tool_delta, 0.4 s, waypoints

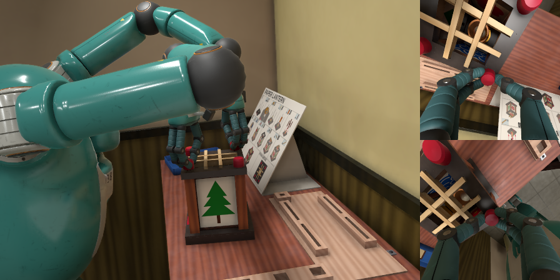R -76 296 884, -1 100 0, -55 -1 -83, 15, tips 0 -16 144, 12 16 146, -12 17 145. L 38 297 1006, 1 100 0, -40 0 91, 15, tips 0 15 145, 12 -16 146, -12 -17 146. Base. Camera 506, -2 27 96, 100 9 0

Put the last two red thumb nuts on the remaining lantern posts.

R503502501500500605486t500524488i500479491m500479491 L498499500500501604485t500475487i500520492m500522490 B500500500
